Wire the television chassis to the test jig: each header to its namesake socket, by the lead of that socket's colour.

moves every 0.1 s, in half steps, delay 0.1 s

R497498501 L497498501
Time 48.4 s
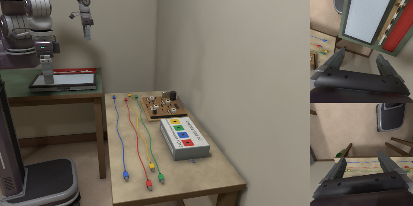C525 R411572441500600501463499593094e378467480 L390573649499600499462500593094e350467620

B502498499
B506492498
L500500500 B512484495
B518476493
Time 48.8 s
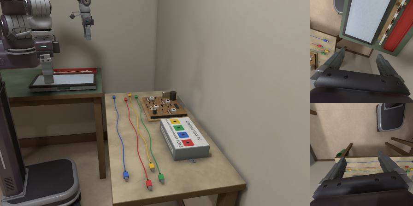C525 R413571440500600500463500593094e381467478 L393573647500600499463501593094e354467617

B523469491
B529462489
B533457486
B537451485
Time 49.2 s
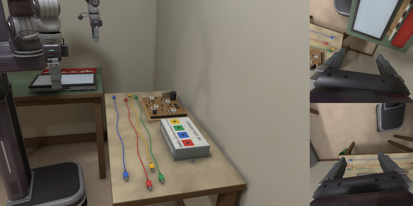C525 R426572426500600501466499594094e395467466 L413573635499600499466500594094e372467607

B539447484
B541444483
B542443482
B543442483
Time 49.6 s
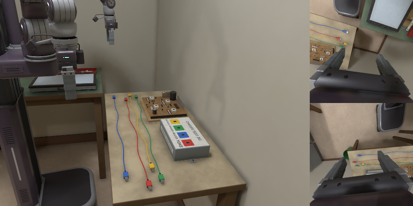C525 R445572406500600501471499596094e415467448 L442573615499600499470500596094e399467589

B542444483
B541446484
B539449484
B536453486
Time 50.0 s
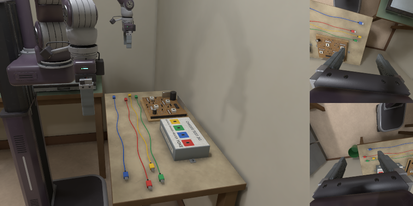C525 R463572385499600501476499597094e435467428 L470573594499600500475500597094e425467570

B531458487
B526464489
B522471491
B517479494
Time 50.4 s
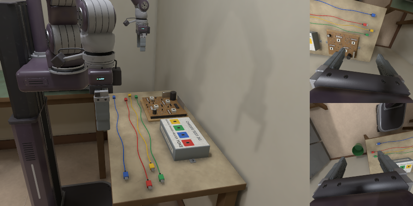C525 R474572370499600501479499598094e447467415 L488573578499600500478500598094e442467557

B511486496
hold
hold
hold
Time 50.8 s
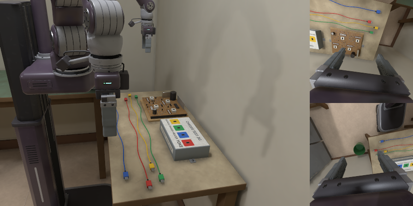C525 R476572367499600501479499598094e450467412 L492573575499600500479500598094e446467554

hold
hold
hold
R505514516496494503500 L492518503503506504500
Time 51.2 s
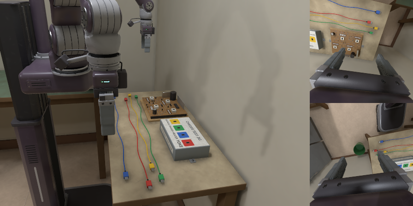C525 R476572367500600501479499598094e450467411 L491573576499600500479500598094e446467554

R506526537493488505500 L481536506505512507500
R510536550487480507500 L476548508507522513500
R512540554485474512500 L476550508508528515500
R514544555483470516500 L476550508511530517500
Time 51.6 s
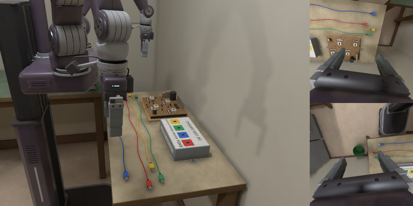C525 R478579376494600493467505594094e454468415 L487581577491600505493495600094e452471555

R515544553483468516500 L477550506511530517500
R514542550483470516500 L477548506511530517500
R512540551483470516500 L475548505511532517500
R513540552484470518500 L474548507511532517500
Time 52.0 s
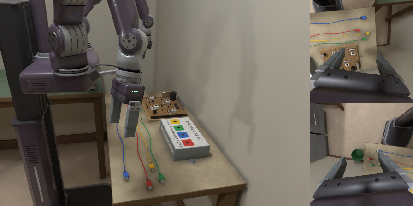C525 R481589387485596478445511583094e464472420 L483592578481597516517487598094e459477555

R513540552484470517500 L476548508511532517500
R513542552484470517500 L478548507511530517500
R515542553484468517500 L478548507511530517500
R515542553485468515500 L476548508511530517500
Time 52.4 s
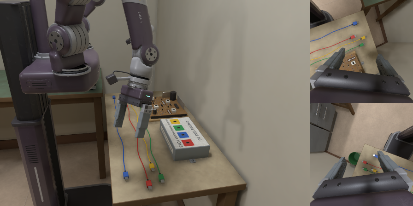C525 R485598398479590463427511567094e475480428 L478603580474592529540483590094e467485554

R517544554486468513500 L476546508512532515500
R518546557487468511500 L478546507512532515500
R519546559487466511460 L478548507511532517460
R519548559486466509460 L480548508511530517460
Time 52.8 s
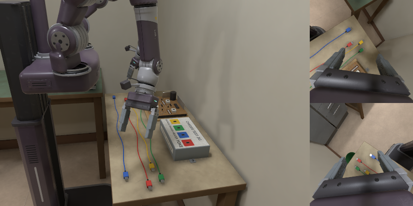C525 R488607409481584449412508547077e485491441 L474613581471586543562482577089e474496552

R520550560487464507460 L480548508511530517460
R522550561488464505477 L480546508511530517471
R522550561487464504500 L480546508511532517500
R523552559487464502500 L482546509511532517500
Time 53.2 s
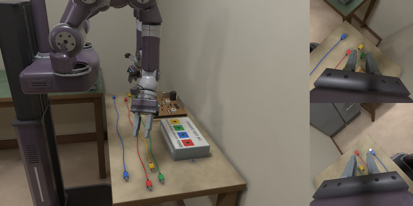C525 R493618422492577436403507522031e491504457 L470623583472578556579486560029e480509549

R521556559487464502500 L485548508511532517500
R523558555485466503500 L486548509511532517500
R522562548484466505500 L488548510512532515500
R519566533486466506500 L491548513512530515500
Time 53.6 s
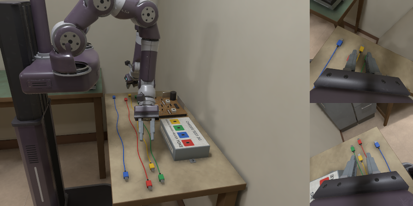C525 R498630433507568427400505496031e491521474 L468633585476570568592493539029e483524545

R516568517486468506500 L493548514511530517500
R510560503490476506500 L496542512509524514500
R505546494494486503500 L497536510505514507500
R502524492 L497520505
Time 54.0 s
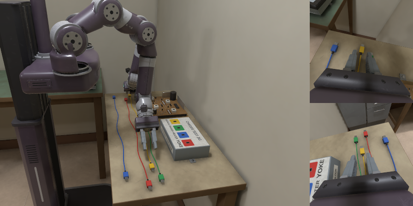C525 R501643434517563424402500478031e491537479 L467643588482563576597500523029e484537544

L497506501500502500500
hold
hold
hold
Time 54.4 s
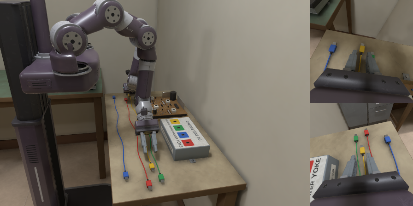C525 R501644434517563424402500478031e491538479 L467644588482563576597500522029e484539544

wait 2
L498496499
hold
R496498498
hold
